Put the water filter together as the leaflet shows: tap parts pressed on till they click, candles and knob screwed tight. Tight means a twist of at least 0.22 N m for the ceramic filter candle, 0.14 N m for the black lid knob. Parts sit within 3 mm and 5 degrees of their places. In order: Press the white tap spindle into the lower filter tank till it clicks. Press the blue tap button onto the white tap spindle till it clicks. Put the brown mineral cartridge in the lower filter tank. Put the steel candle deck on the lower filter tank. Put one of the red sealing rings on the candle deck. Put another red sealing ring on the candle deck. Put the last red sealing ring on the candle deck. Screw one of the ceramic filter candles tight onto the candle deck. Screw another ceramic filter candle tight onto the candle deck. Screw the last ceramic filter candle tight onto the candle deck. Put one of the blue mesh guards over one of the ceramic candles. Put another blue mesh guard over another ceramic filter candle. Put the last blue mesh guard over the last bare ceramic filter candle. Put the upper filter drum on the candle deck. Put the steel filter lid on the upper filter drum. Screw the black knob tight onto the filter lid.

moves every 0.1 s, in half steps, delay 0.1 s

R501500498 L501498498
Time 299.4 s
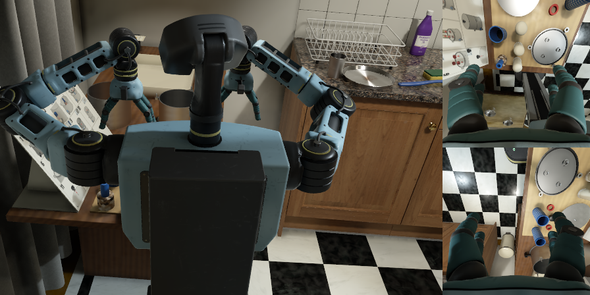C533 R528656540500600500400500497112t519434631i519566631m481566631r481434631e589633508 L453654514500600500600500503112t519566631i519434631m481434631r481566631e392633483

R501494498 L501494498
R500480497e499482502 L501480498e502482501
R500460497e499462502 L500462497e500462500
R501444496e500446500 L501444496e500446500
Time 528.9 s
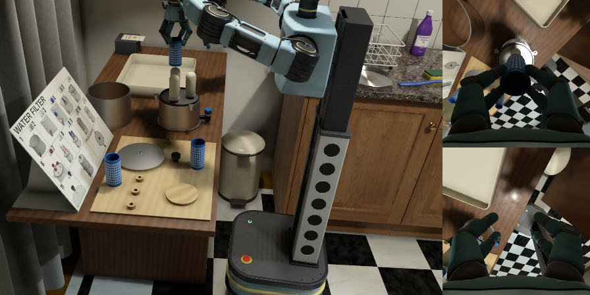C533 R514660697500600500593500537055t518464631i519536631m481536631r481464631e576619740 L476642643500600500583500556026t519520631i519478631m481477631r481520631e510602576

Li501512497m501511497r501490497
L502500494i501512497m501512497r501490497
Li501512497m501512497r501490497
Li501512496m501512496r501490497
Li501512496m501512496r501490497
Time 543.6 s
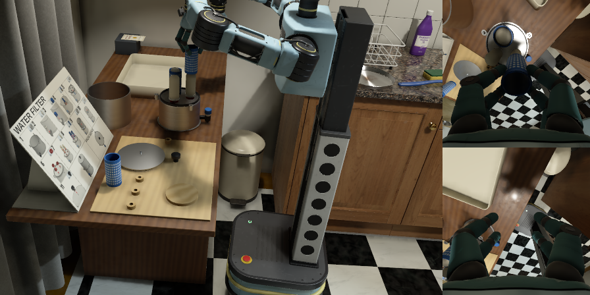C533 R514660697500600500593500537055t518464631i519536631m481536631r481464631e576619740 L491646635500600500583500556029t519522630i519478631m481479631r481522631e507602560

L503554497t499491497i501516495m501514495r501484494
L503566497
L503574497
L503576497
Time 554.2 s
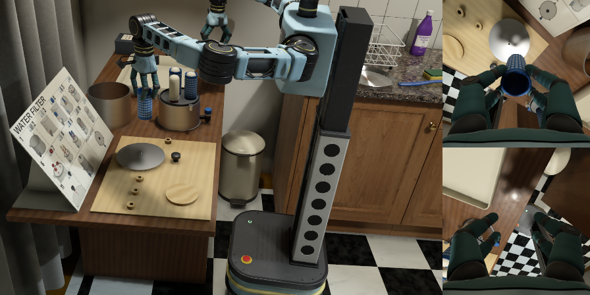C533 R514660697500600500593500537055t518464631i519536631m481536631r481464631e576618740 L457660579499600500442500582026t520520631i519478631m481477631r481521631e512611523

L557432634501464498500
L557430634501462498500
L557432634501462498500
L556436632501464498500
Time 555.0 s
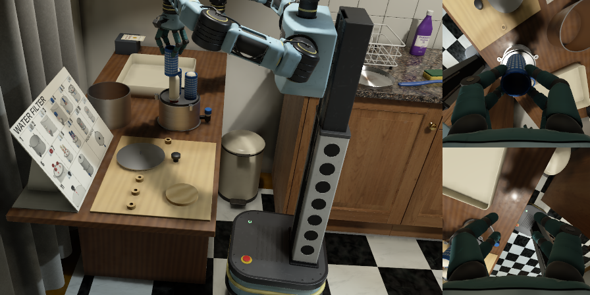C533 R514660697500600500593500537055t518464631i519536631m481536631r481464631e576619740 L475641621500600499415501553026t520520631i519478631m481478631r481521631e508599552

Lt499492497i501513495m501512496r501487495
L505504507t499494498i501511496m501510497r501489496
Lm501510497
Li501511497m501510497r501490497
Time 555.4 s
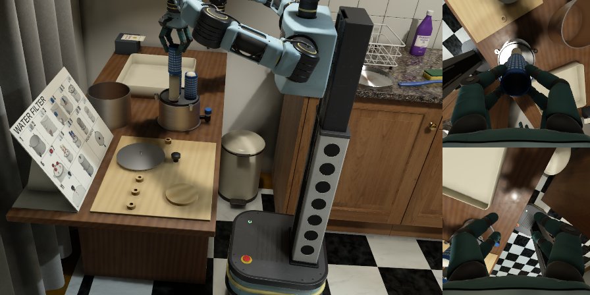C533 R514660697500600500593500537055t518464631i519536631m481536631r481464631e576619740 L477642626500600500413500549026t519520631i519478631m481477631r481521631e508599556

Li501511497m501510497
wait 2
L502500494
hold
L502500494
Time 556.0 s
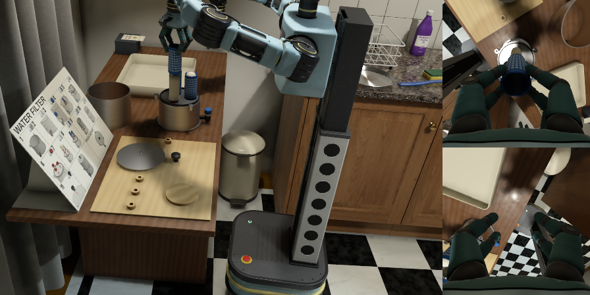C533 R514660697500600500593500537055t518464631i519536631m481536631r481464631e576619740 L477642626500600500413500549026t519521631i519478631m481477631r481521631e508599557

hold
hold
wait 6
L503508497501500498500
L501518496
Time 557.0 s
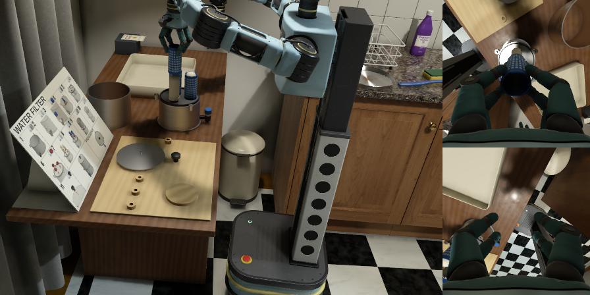C533 R514660697500600500593500537055t518464631i519536631m481536631r481464631e576619740 L477642626500600500413500549026t519521631i519478631m481477631r481521631e507599556

L501526496
L501530496
L503536497
L501544498
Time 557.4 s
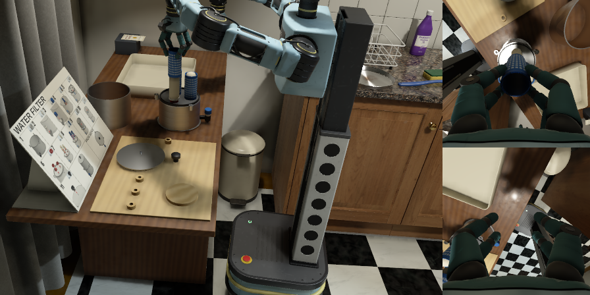C533 R514660697500600500593500537055t518464631i519536631m481536631r481464631e576619740 L477646625501600500413501549026t519521631i519478631m481477631r481521631e507601555

L501556498
L503566497
L503574497
L503574497
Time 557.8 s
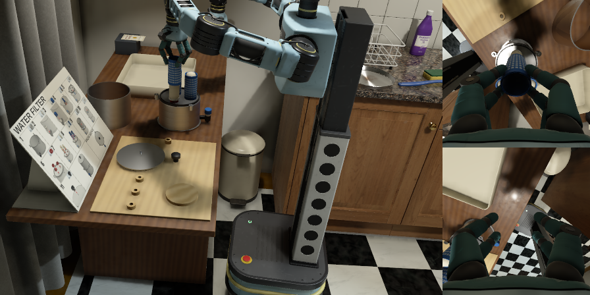C533 R514660697500600500593500537055t518464631i519536631m481536631r481464631e576619740 L477654625501600500413501549026t519521631i519478631m481477631r481521631e506604555

L503570497t499494499i501511497m501511497r501490497
L503562497500500500500i501512496m501511496r501489496
L503550497i501511497m501511497r501490497
L503540497i501511497m501510497r501490497
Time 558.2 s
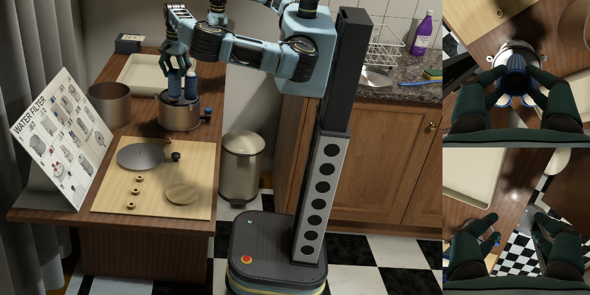C533 R514660697500600500593500537055t518464631i519536631m481536631r481464631e576619740 L477666625501600500413501549027t519521631i519478631m481477631r481521631e505610554

L504524498i501511497m501510497r501489497
Li501511497m501510497r501489497
Li501511497m501510497r501489497
L503500497i501511497m501510497r501489497
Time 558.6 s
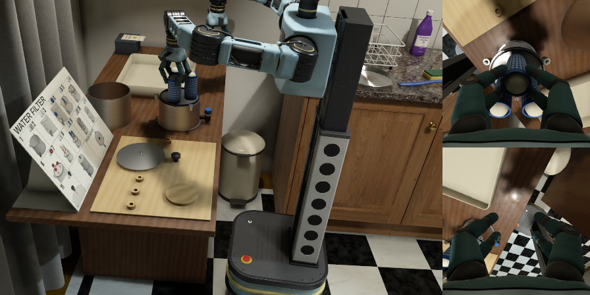C533 R514660697500600500593500537055t518464631i519536631m481536631r481464631e576619740 L477672625501600500413501549027t519521631i519478631m481478630r481521631e505612554

Lt499493498i501512496m501512496r501487496
Lt499491497i501514495m501513495r501486495
Lt499496499i501507498m501507498r501493498
Lt500501500i500499500m500499500r500501500
Lt500502500i500498500m500498500r500502500
Lt500504500i500496500m500496500r500504500
Lt500508500i500492500m500492500r500507500
Lt499509500i500492500m500491500r500508500
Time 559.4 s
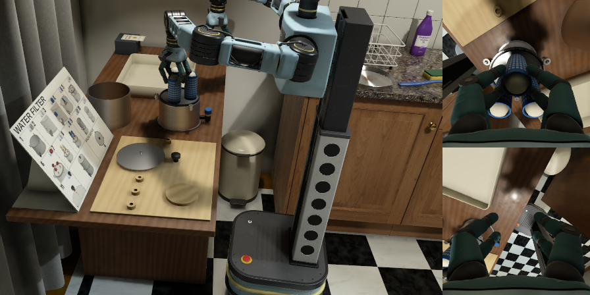C533 R514660697500600500593500537055t518464631i519536631m481536631r481464631e576619740 L477672625501600500413501549031t519523631i519476631m481475630r481524631e505612554

Lt499506500i500495500m500496501r500505500
Lt499501500
L501488498t500499500
L501468498m500501500
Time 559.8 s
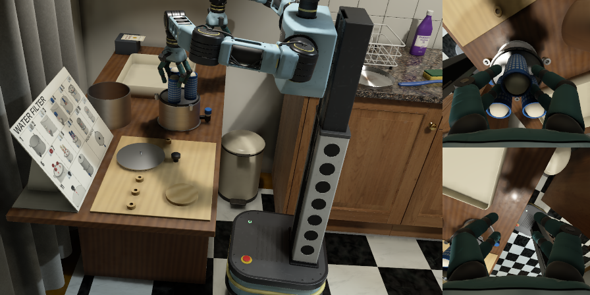C533 R514660697500600500593500537055t518464631i519536631m481536631r481464631e576619740 L477672625501600500413501549045t518531631i519470631m481469631r481530631e505612554

L493444496502500501500
L480424493505504504500
L451430487509508511500t500498500i500503500m500503500r500497500
L416456481516512519500t500494499i500508499m500509499r500492499
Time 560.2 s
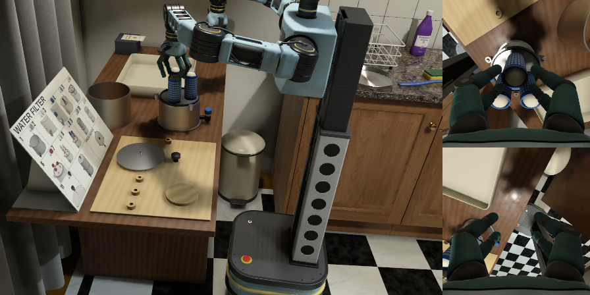C533 R514660697500600500593500537055t518464631i519536631m481536631r481464631e576619740 L475664625500600501413500549044t519530631i519470631m481470631r481530631e505609554

L389488477521516525500t500498500i500503500m500503500r500497500
L371516472522518529500t500494499i500509499m500509498r500491499
L363534470523520532500t500502501i500498501m500497501r500502501
L363546470523520535500r500503501
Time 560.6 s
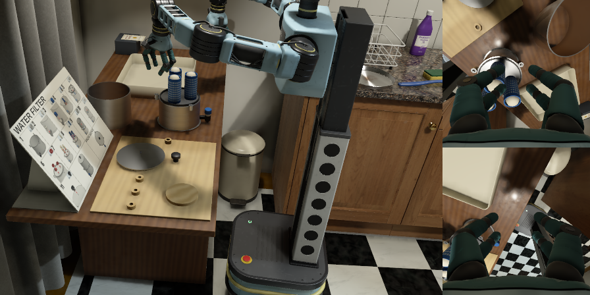C533 R514660697500600500593500537055t518464631i519536631m481536631r481464631e576619740 L459660623490599511418485556035t519526631i519475630m481475631r481525630e505609551

L371554472520518535500m500495501
L387562475517516533500t500501500
L415564480513512524500
L444562486509508518500i500499500
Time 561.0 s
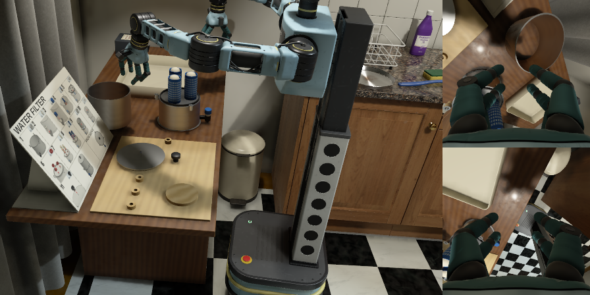C533 R514660697500600500593500537055t518464631i519536631m481536631r481464631e576619740 L437668620475594524429465561039t519528631i519473631m481472631r481527631e504617551

L470548493505504512500
L488528495
hold
hold
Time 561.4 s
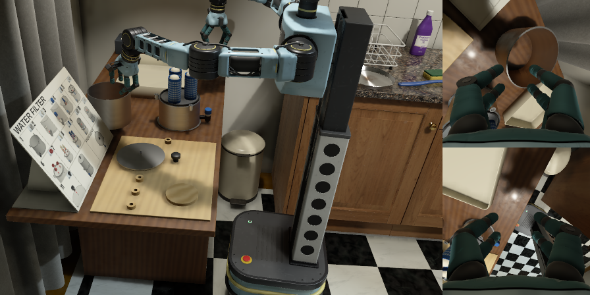C533 R514660697500600500593500537055t518464631i519536631m481536631r481464631e576619740 L429677618469591529434458562040t519528631i519472631m481472631r481528631e504622552

hold
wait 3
L503500500
hold
hold
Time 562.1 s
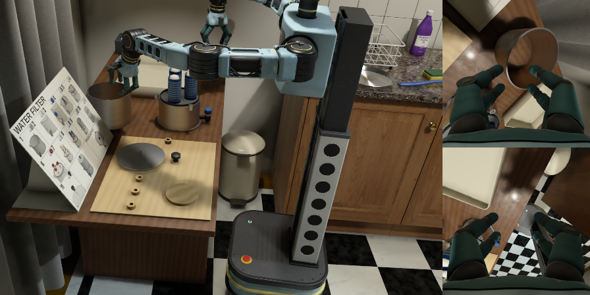C533 R514660697500600500593500537055t518464631i519536631m481536631r481464631e576619740 L429677618469590529434457562040t519528631i519472631m481472631r481528631e504622551

hold
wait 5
L503516497
L503534497
L503548497
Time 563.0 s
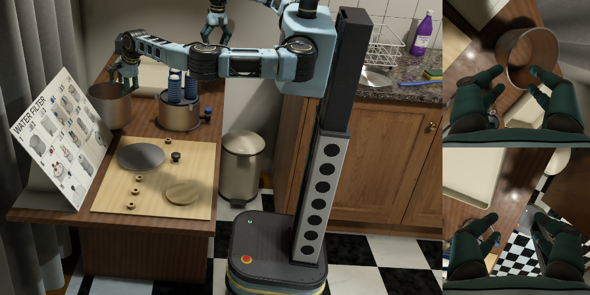C533 R514660697500600500593500537055t518464631i519536631m481536631r481464631e576619740 L429678618469590529434457562040t519528631i519472631m481472631r481528631e504623552

L501552498
L503554497
L503552497502498501500
L503550497
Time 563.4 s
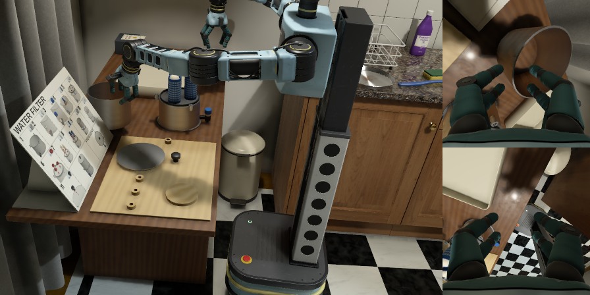C533 R514660697500600500593500537055t518464631i519536631m481536631r481464631e576619740 L429687618469590529434457562040t519528631i519472631m481472631r481528631e504626553

L504544498
L504530498
hold
hold
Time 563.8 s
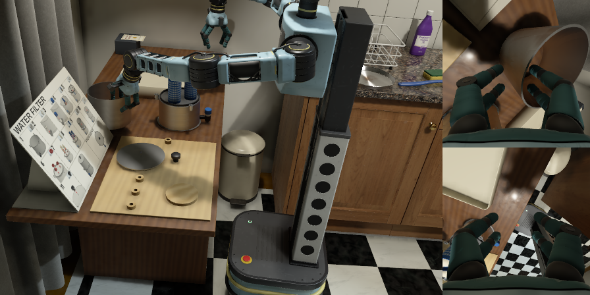C533 R514660697500600500593500537055t518464631i519536631m481536631r481464631e576619740 L429694618468590529434457561040t519528631i519472631m481472631r481528631e505630554

Lt500495500i500505500m500505500r500495500
hold
Lt500495500i500505500m500505500r500495500
Lt500495500i500505500m500505500r500494500
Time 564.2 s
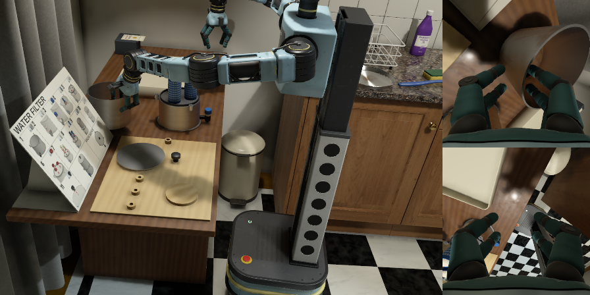C533 R514660697500600500593500537055t518464631i519536631m481536631r481464631e576619740 L429694618468590529434457561032t519524631i519476631m481476631r481524631e505631554

Lt500495500i500505500m500505500r500495500
Lt500495500i500505500m500505500r500494500
Lt500495500i500505500m500505500r500494500
Lt500495500i500505500m500505500r500495500
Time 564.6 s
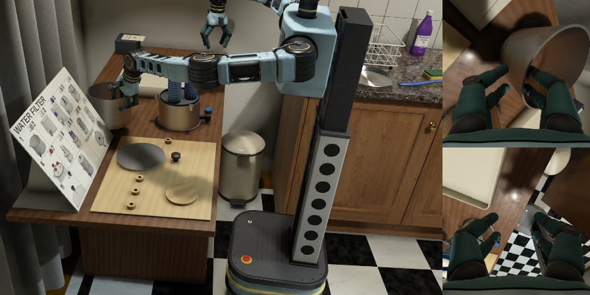C533 R514660697500600500593500537055t518464631i519536631m481536631r481464631e576619740 L429694618468590529434457561022t519519631i519480631m481480631r481519631e505630554

Lt500495500i500505500m500505500r500495500
Lt500495500i500505500m500505500r500495500
Lt500495500i500505500m500505500r500495500
Lt500495500i500505500m500505500r500495500
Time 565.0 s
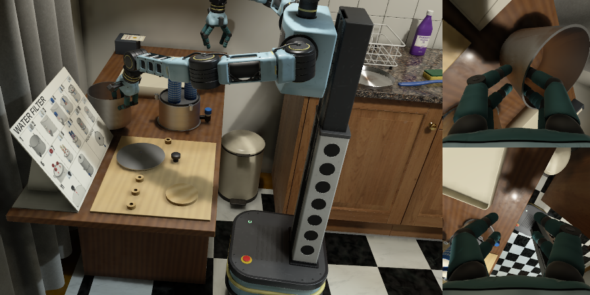C533 R514660697500600500593500537055t518464631i519536631m481536631r481464631e576619740 L429694618468590529434457561009t519512631i519487631m481486631r481512631e505630554

Lt500495500i500505500m500505500r500494500
Lt500499500i500505500m500505500r500494500
Li500505500m500506500r500499500
Lt500492497i500510496m500510496r500490495
Lt500480489i500526484m500526484r500473482
Lt500471480i500538469m500538469r500460467
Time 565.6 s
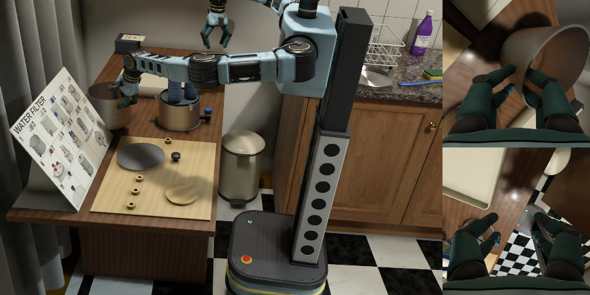C533 R514660697500600500593500537055t518464631i519536631m481536631r481464631e576619740 L429694618468590529434457561001t519509632i519492632m481492632r481509632e505630554

Lt500470479i500539466m500539466r500458464
Li500538467
Lm500537468
hold
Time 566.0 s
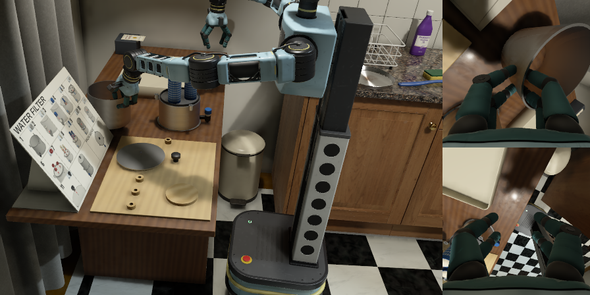C533 R514660697500600500593500537055t518464631i519536631m481536631r481464631e576619740 L429695618469590529434457561000t518507630i519494630m481494630r481507631e505631554

hold
L503494497
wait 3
L503472500
L504448498
